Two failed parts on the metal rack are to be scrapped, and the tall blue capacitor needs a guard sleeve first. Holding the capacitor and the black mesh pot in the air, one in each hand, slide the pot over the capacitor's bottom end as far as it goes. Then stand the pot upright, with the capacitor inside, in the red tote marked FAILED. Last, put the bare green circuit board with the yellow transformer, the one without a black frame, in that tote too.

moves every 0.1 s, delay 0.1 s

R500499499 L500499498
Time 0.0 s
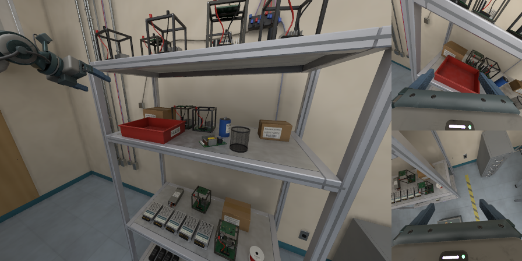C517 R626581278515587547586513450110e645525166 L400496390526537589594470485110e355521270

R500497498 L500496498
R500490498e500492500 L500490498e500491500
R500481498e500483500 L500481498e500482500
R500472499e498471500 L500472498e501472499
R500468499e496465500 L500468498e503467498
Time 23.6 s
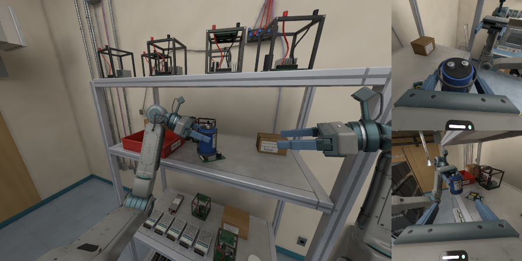C518 R562534335423527558560500580090e600607287 L510545374592538494494499400079e441606344

L455499551500491500500
L454498551500490499500
L454498551500490499500
L455497550500490500500
L456497549500490500500
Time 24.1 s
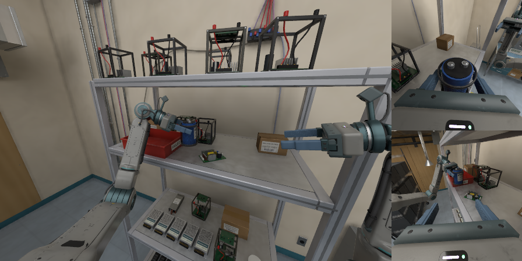C518 R563534335423527558560500580090e601607287 L491545397592538507508499400079e426599345

R502499497 L457497549500490500500
L456497549501490500500
L455498548500489500500
L454500547500489500500
L456502545500489500500
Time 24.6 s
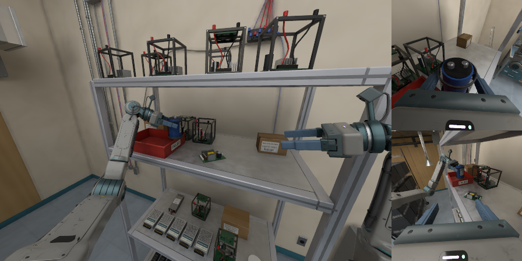C518 R563534335423527558560500580090e601607287 L471545419590538520522499403079e418590345

L464503537501491500500
L474503526501493500500
L486501513
L496499504500498500500
hold
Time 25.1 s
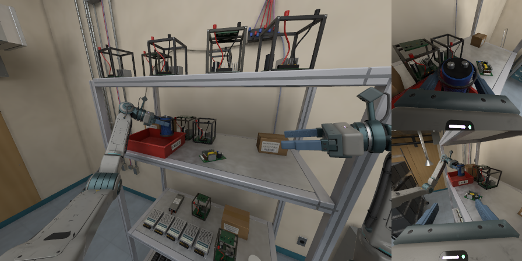C518 R563534335423527558560500580090e601607286 L460548431588538529531499405079e416586346

L502496497
hold
hold
hold
hold
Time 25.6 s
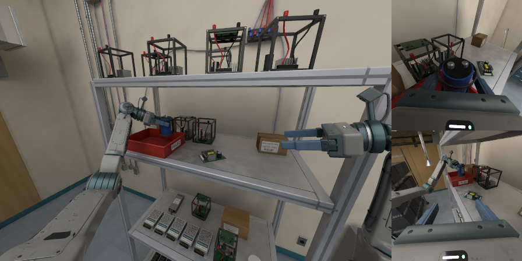C518 R563534335423527558560500580090e601607287 L460548431588538529532499405079e416585346

L501495495
R502498496
hold
hold
hold
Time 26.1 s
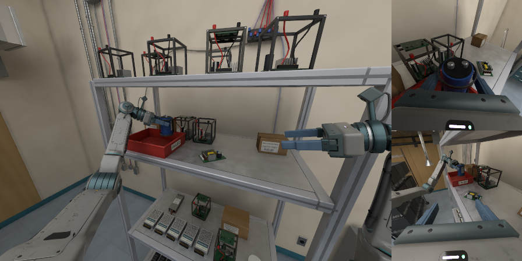C518 R563534335423527558560500580090e601607287 L460547431588538529532499405079e416586346

hold
L501505498
L501514498
L501527498
L501535498
L501538498
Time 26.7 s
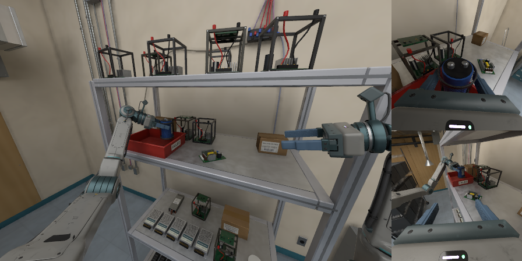C518 R563534335423527558560500580090e601607287 L460556431588538529532499405079e414591344

L501534498
L500527497
L501518497
L501510496
L501504497
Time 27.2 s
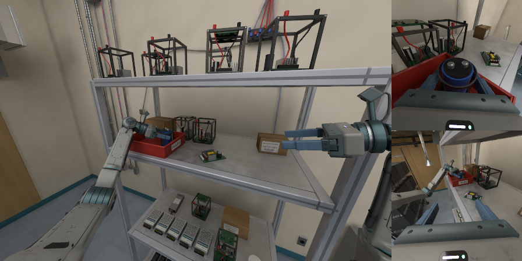C518 R563534335423527558560500580090e602607287 L460568431588538529532499405079e411598340

hold
L501498497501500501525
L501498497
L501499497
hold
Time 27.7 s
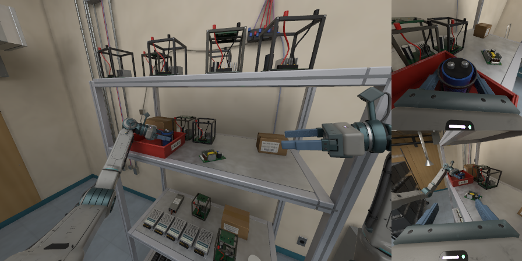C518 R563534335423527558560500580090e601607287 L460569431588538529532500405093e411599340

R501499498
hold
hold
hold
hold
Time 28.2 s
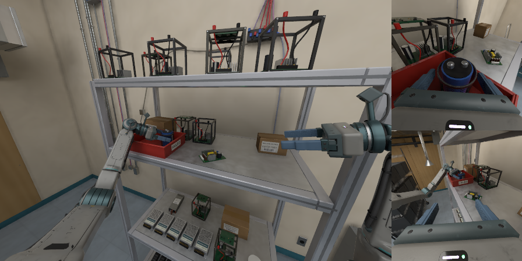C518 R563534335423527558560500580090e601607287 L460569431588538529532500405104e411599340

hold
L498492496
L495486496
L489476494
L486468493
L490461490500500501500
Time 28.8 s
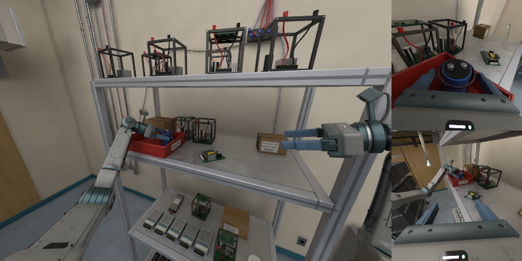C518 R563534335423527558560500580090e601607287 L458564431588538529532500405104e410596341

L500459488501500502500
L520464485502500505500
L539473482502500508500
L553485479500500510500
L560496477499500511500
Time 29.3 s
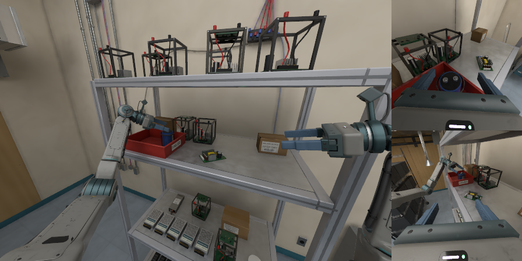C517 R563534335423527558560500580090e602607287 L464551426585544530532504405104e418591346

L561506475498500511500
L559513473497500511500
L556518471495500511500
L555521470495500510500
L555524470495499509500
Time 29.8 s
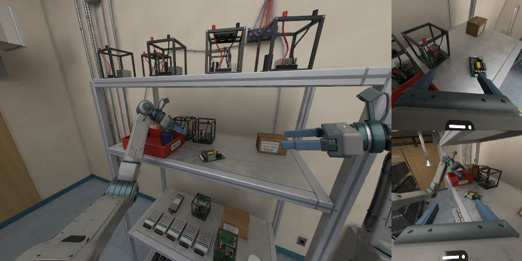C518 R563534335423527558560500580090e601607287 L488555415576558528531504405104e437597348

L555527471495499509500
L554528472495499508500
L551527474495499506500
L542523478496499504500
L531517483497500503500
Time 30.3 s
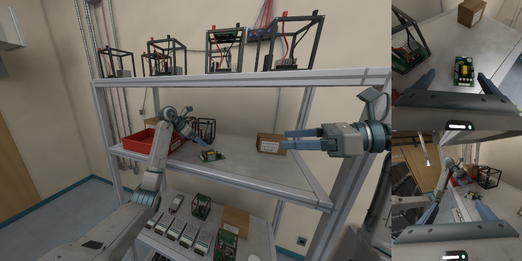C518 R563534335423527558560500580090e600607287 L511567404569568524532501405104e458606344

L517509489
L506504494499500501500
hold
hold
hold
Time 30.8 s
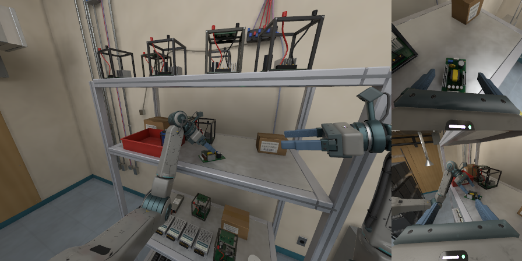C517 R563534335423527558560500580090e601607287 L517571401567571523533500406104e462608343

hold
hold
hold
L499499500
hold
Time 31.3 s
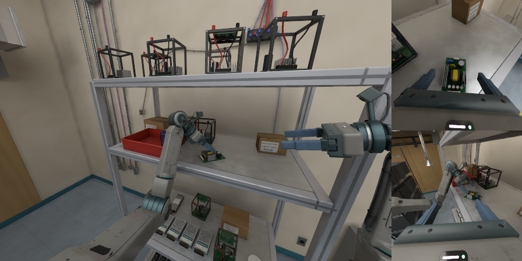C518 R563534335423527558560500580090e601607287 L517571401567571523533500406104e462608343

hold
hold
hold
L501503499500500500486
L503508500
L505515500
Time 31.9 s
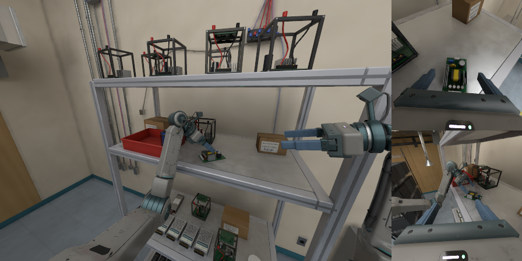C518 R563534335423527558560500580090e601607287 L517571402567570523533500406104e462608343

L506519501
L506520501
L505517501501500500500
L504512500
L503508499500500500460
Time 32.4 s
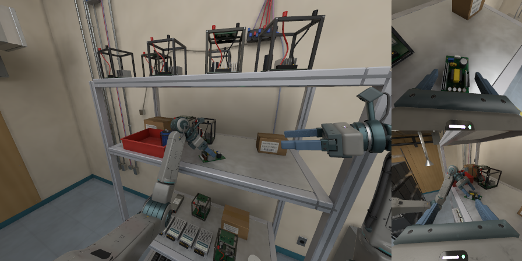C518 R563534335423527558560500580090e601607287 L520580403567570523533500406090e463614339

L502503499500500500460
L501501499500500500460
L500500499
L500499499500500500460
L499499499500500500490
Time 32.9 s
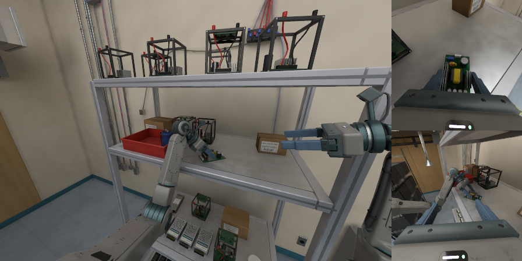C517 R563534335423527558560500580090e601607287 L520582403567570523533500405067e463614339

L499499499500500500490
L499499499500500500490
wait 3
L497494498
L493487499500499500500
L482477502500496500500
L469470505501493500500
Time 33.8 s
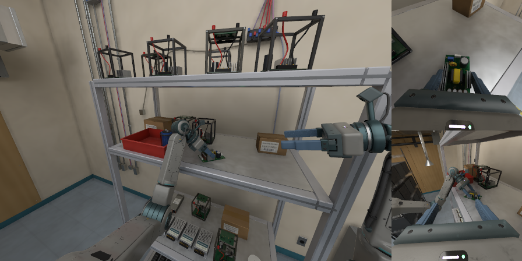C518 R563534335423527558560500580090e601607287 L520581403567571523533500406067e463614339

L454466508501489500500
L444466511501486499500
L437466510501484499500
L436468507501485498500
L436469500501487498500
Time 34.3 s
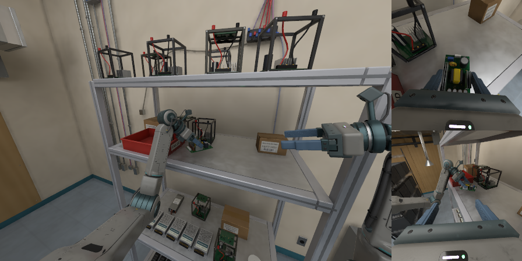C518 R563534335423527558560500580090e601607287 L498567408562570536550500413067e445605345

L437470494501489498500
L437471487501490499500
L436472483501491499500
L436474481501491500500
L435477482501490500500
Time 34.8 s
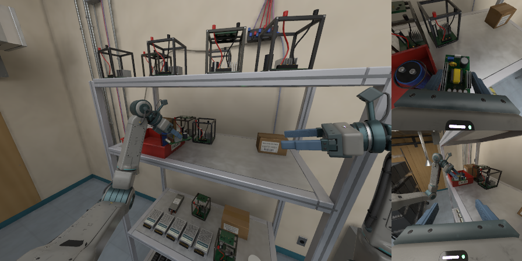C518 R563534335423527558560500580090e601607287 L471555404557568546563500422067e418597343

L435481488501487500500
L434487497500484500500
L434493510499481501500
L437498522498479501500
L446504535498479501500
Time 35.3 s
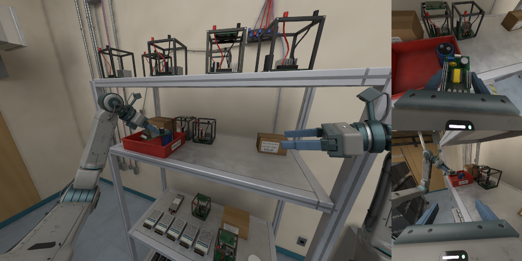C517 R563534336423527558560500580090e602607287 L443549404545569557579500438067e395591335

L458509546498480501500
L478516552499483501500
L496521552499487501500
L510522542500492501500
L516518529
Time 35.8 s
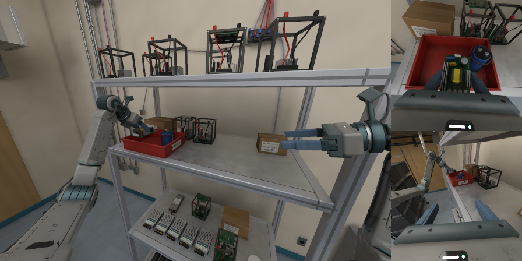C518 R563534336423527558560500580090e602607287 L429556424529571564592499460067e403592339

L513510514
hold
hold
L501498497
hold
